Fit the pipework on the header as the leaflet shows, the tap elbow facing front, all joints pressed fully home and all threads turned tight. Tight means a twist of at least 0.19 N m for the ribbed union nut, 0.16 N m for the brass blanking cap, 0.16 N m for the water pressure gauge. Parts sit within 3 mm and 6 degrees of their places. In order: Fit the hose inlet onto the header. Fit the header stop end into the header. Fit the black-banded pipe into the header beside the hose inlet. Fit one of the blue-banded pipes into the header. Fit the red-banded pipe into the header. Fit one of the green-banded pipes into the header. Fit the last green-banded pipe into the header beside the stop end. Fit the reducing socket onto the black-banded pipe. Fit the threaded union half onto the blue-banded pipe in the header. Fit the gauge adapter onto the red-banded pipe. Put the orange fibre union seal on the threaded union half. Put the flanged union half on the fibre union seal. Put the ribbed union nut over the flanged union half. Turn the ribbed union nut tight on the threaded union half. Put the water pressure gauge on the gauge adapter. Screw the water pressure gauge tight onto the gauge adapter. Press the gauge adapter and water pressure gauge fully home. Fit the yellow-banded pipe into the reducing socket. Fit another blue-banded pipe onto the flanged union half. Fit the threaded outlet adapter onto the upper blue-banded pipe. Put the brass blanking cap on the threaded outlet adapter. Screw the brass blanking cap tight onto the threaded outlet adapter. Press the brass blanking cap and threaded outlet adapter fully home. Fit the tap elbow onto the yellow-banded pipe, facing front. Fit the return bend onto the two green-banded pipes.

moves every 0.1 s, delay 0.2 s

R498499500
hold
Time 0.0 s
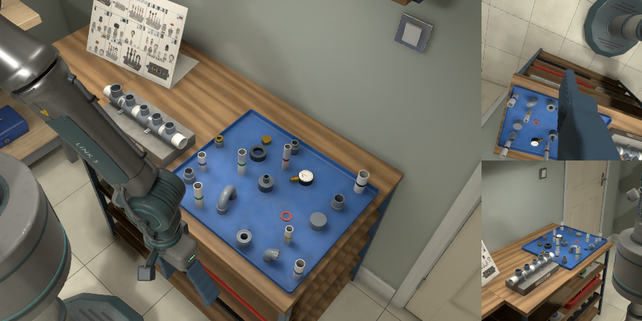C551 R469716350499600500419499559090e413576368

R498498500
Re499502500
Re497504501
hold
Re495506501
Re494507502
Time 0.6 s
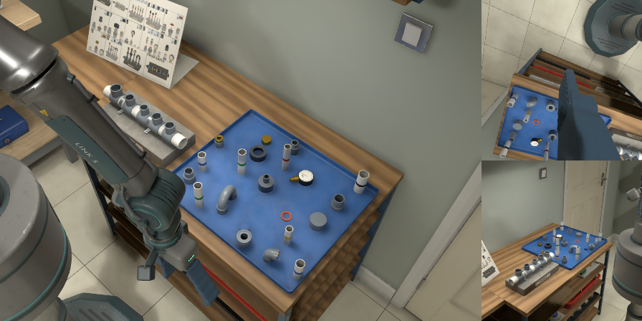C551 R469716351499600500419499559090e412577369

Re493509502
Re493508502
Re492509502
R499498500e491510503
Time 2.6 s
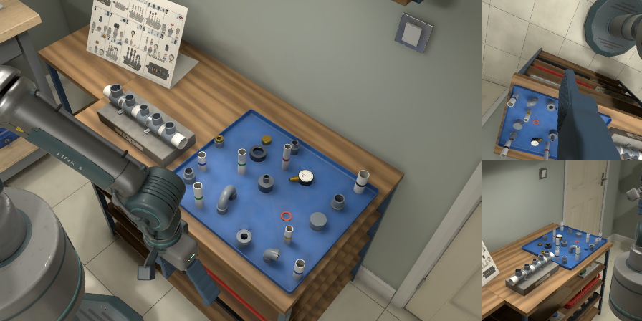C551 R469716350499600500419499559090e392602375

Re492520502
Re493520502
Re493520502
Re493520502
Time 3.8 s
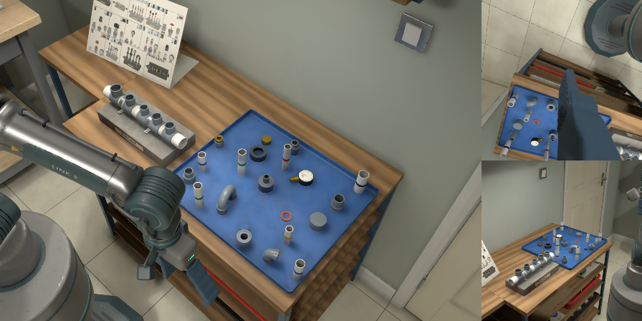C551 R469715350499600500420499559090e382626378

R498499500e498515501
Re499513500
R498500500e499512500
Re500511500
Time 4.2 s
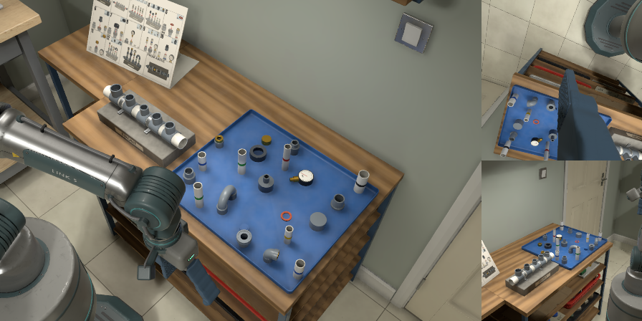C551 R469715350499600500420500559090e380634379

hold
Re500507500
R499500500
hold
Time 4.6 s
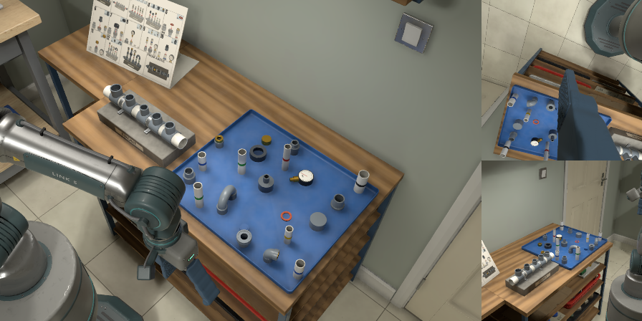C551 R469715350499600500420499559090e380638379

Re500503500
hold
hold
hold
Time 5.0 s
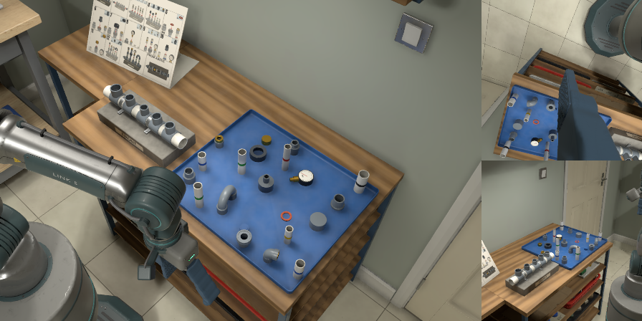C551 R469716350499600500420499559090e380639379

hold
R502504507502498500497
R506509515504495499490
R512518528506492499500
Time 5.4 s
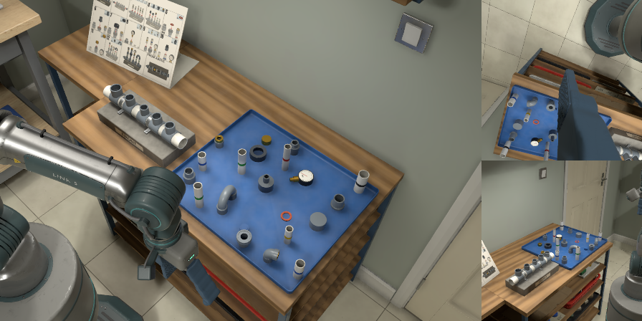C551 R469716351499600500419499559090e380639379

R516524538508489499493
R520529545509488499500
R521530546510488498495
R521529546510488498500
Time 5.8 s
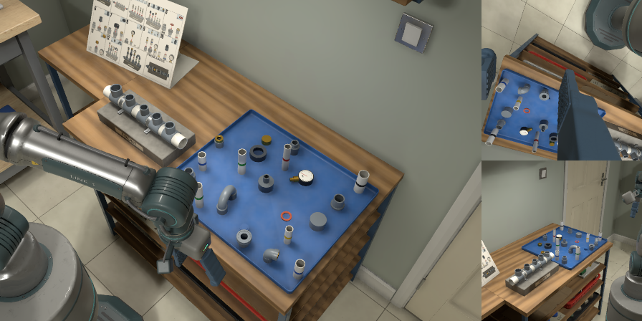C551 R476726365499600510412494547073e386641379

R520529546510488498497
R520529546510488498500
R520530546511488498500
R521529546511489497500
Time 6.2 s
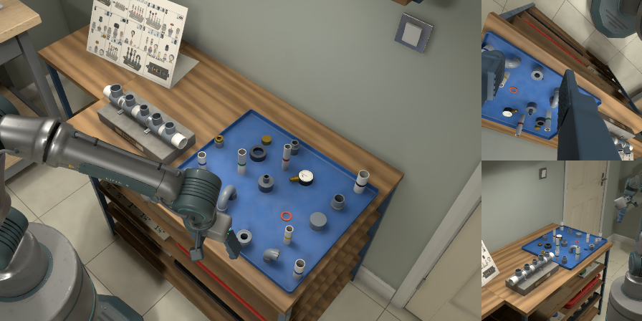C551 R484738383498597522405491531065e397644380

R521529546510489497500
R521529546510490497500
R520529546510490498497
R520529546510490498497
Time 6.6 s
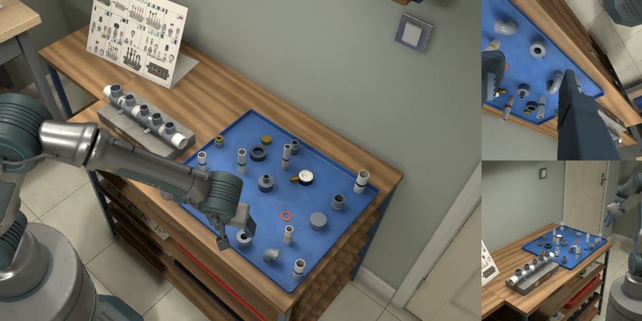C551 R493750402495594535402490514065e409650383

R521529546510490497497
R521529546510491497500
R521529545509492497500
R520529545509492497500
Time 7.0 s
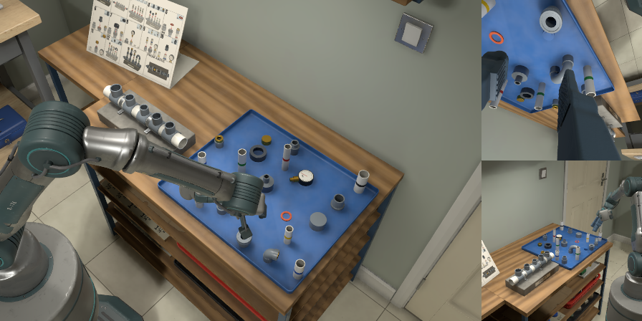C551 R501762420492589546400491499062e423659388

R520529546509492497500
R521529546510492497500
R521528545509493497500
R520528544509493497500
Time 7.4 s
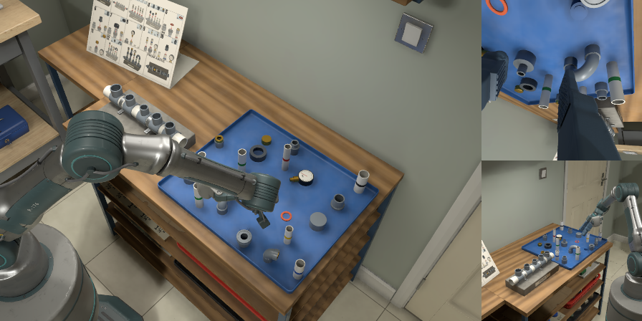C551 R510774439488583555401494487062e436672394

R518527542508494498500
R512523533506496498500
R505516522504498498500
R500507510
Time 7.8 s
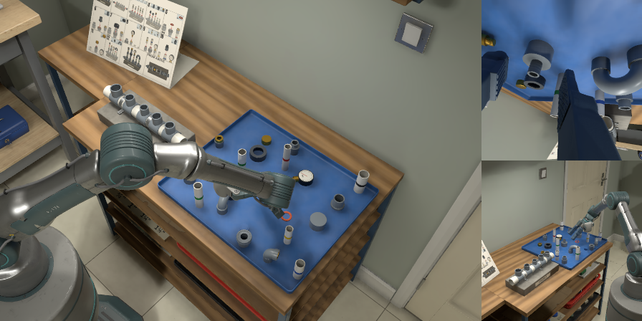C551 R517786455484577561403498478062e446687401

hold
R500499500
hold
hold
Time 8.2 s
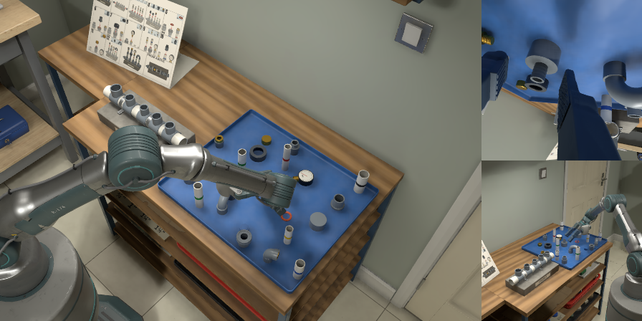C551 R517788458485577563403500477062e447689402

hold
hold
R498497499
hold
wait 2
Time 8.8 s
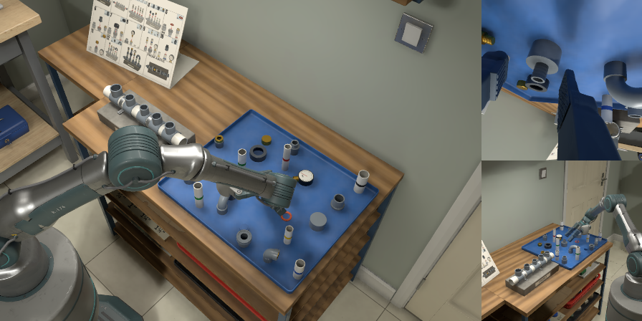C551 R517788458485577563403500477062e447688402

R499504504
R499510508
R498518515
R497520518
R496518517500500500500
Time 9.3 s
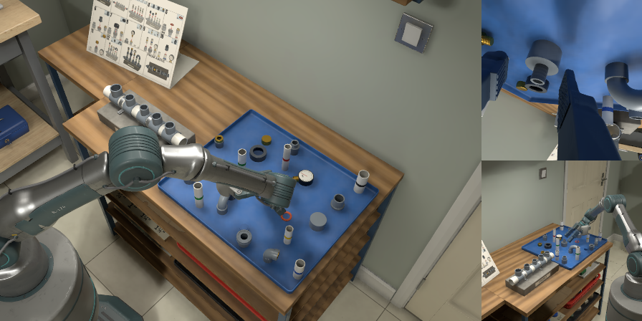C551 R517791460485577563403500477062e448691404

R498513512
R499506506
hold
R498498500
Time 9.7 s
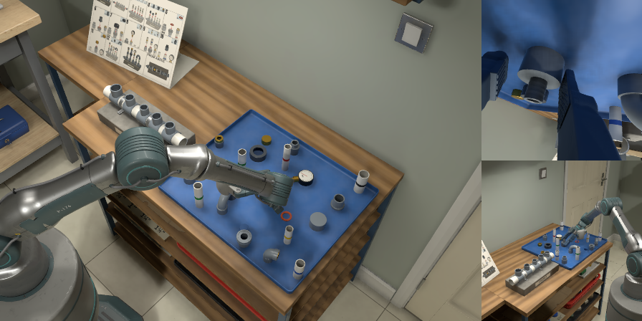C551 R517798466485577562403499477062e449695407

R498498499500500500460
R498498500500500500460
R499498500500500500460
R499498500500500500460
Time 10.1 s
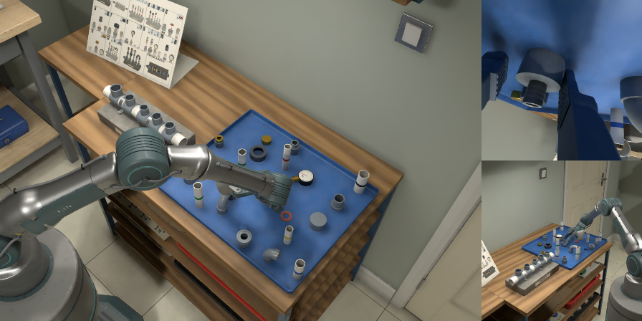C551 R517798466485577562403499477062e449695407

R499499499500500500490
R499499500500500500490
R498498500500500500490
hold
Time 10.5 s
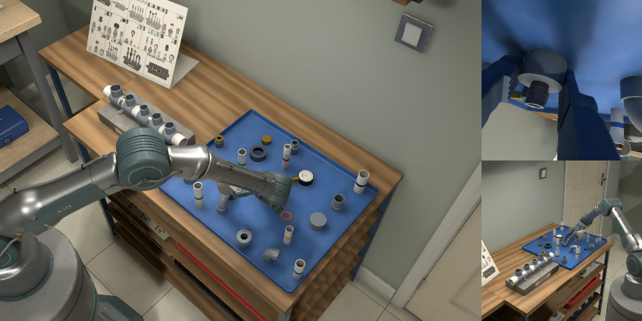C551 R517798466484577562403499477046e449695407

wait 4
R499489500
R499477500
R499459499
R497448500
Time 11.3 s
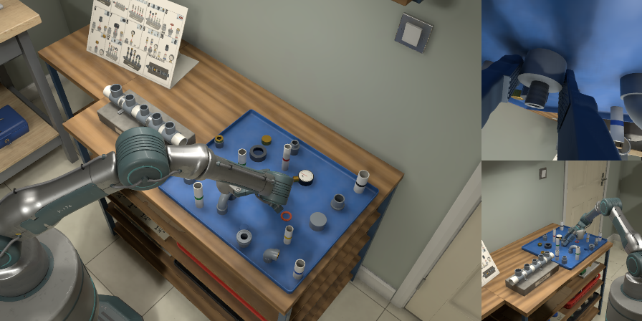C551 R517794466485577562403499477046e448693407

R493441503498498500500
R486443508496496501500
R473453516492493502500
R461466522488490503500
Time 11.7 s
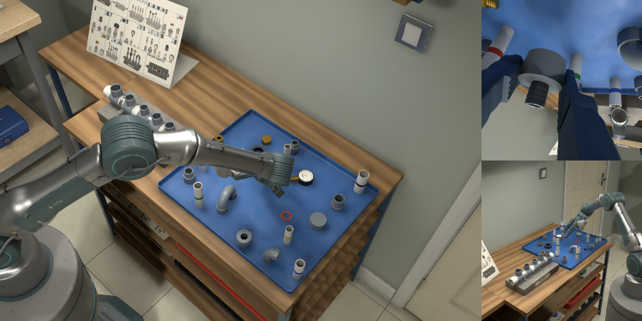C551 R514773467483578560403498475046e442682407

R452481528485488504500
R450491529483488504500
R449497529482488503500
R448498529482488501500
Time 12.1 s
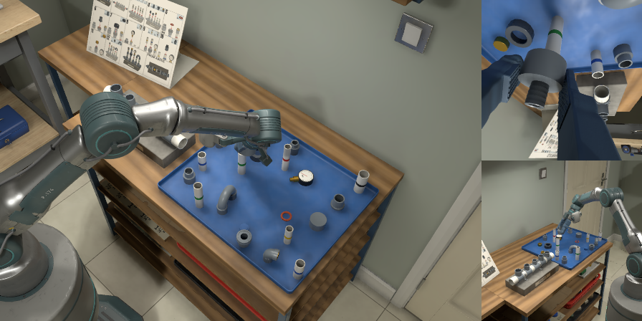C551 R498764477472587541408488463046e433675416

R447497530482489500500
R448497530482490498500
R449498530482490496500
R449497530482490494500
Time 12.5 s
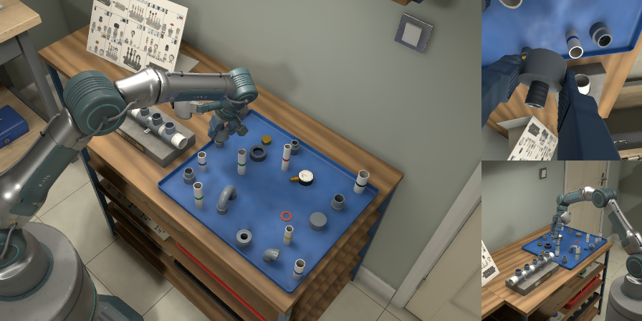C551 R477764489469594513414478454046e423672429

R449497530483491493500
R450497530484492491500
R451497530485493489500
R451496531485493488500
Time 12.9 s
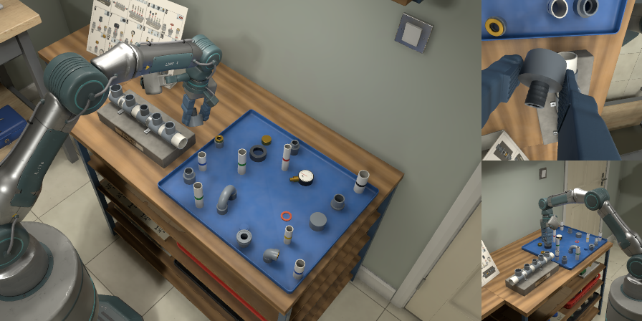C551 R458763501479597487417475449046e411671442

R451496531486493487500
R452497531488494485500
R453497531490494483500
R453497531491494482500
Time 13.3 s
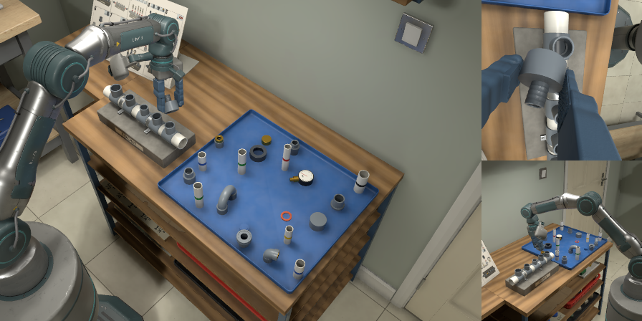C551 R441762512496595469418479447046e400672451

R454496532493494482500
R454496531495495481500
R455496531497495481500
R456496531498495480500
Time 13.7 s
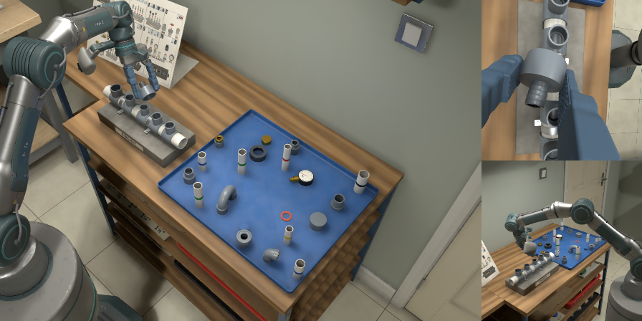C551 R420761526526587459419497441046e380678464

R457496531500495480500
R457496530502495480500
R458495530504495480500
R459496530505495480500
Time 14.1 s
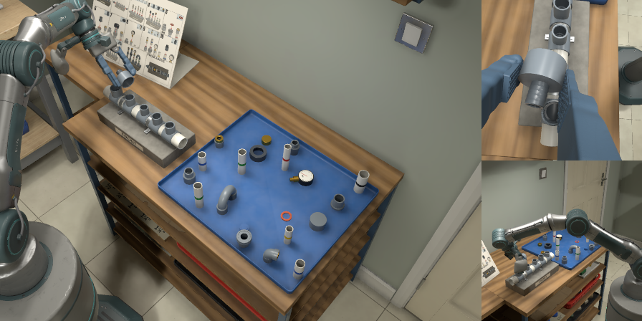C551 R402760539552576461425518436046e364686472

R459500529506495481500
R461508528506495482500
R470525522505496485500
R481543514503498490500
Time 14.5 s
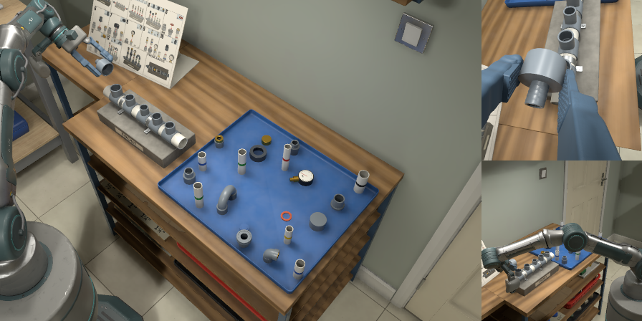C551 R386760552573562471438542434046e349699478

R492554505501499495500
R498554500
R501544497
R502530497
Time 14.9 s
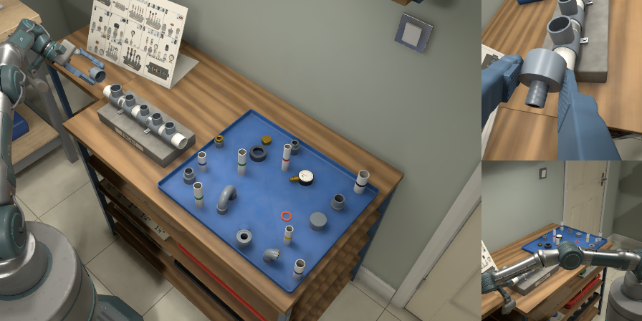C551 R380779556579555473443550434046e343716483

R502514498
R501504498
hold
hold
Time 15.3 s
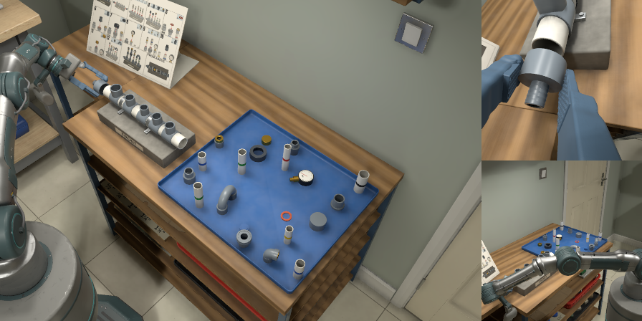C551 R381788556579555473443549434046e343720484

hold
hold
hold
R502498497
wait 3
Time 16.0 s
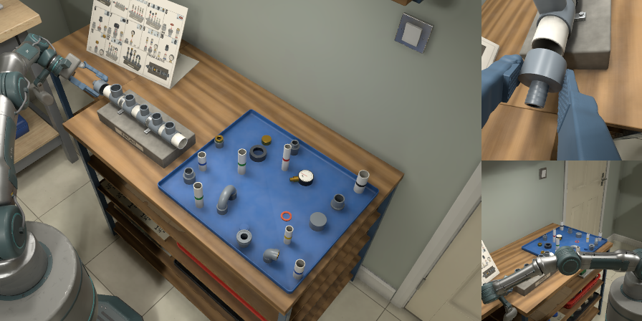C551 R381788555579555473443549434046e344719484

R503497496501500499500
R507496494
R509496492
R509498491
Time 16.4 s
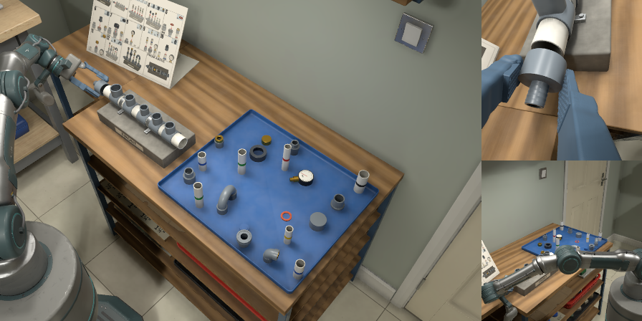C551 R382787554580555474444550434046e344717483

R509498491
R510498490
R510498490
R509499490
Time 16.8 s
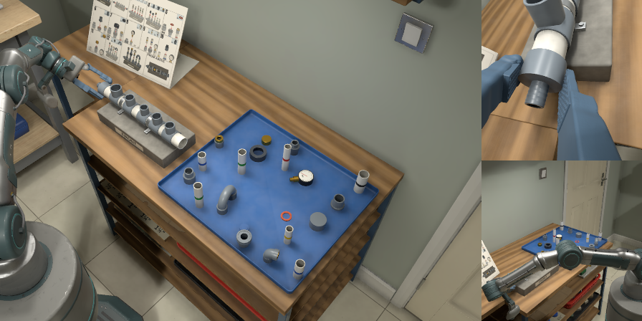C551 R386787552580555474444550434046e346712482

R507498491
R506498493
hold
hold
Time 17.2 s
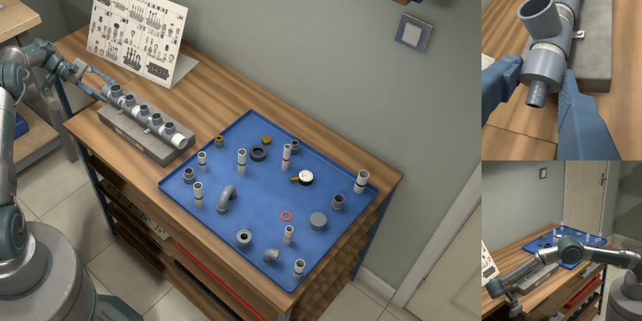C551 R389787549579555474444550434046e347708481

R501498497
R500498497500501500513
R500499497
hold
R500499497
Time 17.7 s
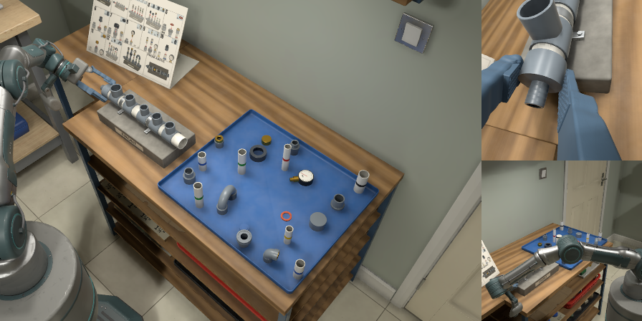C551 R389787549579555474444550434051e348708481

hold
hold
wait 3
R493493501
R484487504
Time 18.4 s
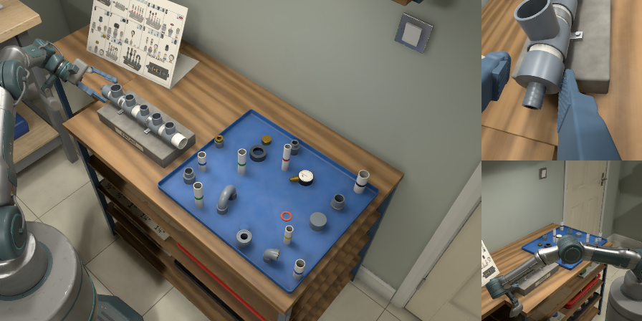C551 R389787548579555474443550435060e347708481

R474474507
R471463507
R479450505
R493444500
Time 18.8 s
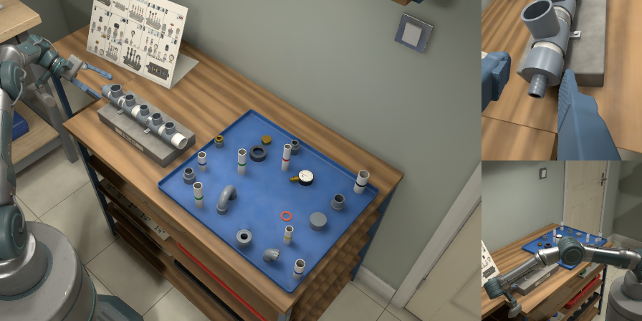C551 R382781551579555474443550435060e343708481

R509443492
R520450485499500501500
R533467475498501503500
R542485469496501504500
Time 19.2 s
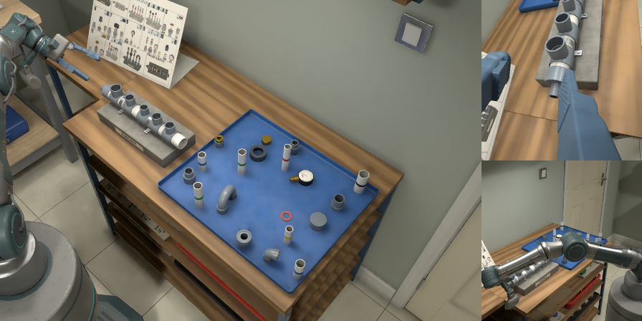C551 R380760550579555474443550435060e345695476

R548498465496502504500
R548503464496502505503
R548505464497502505500
R548505464497501505500
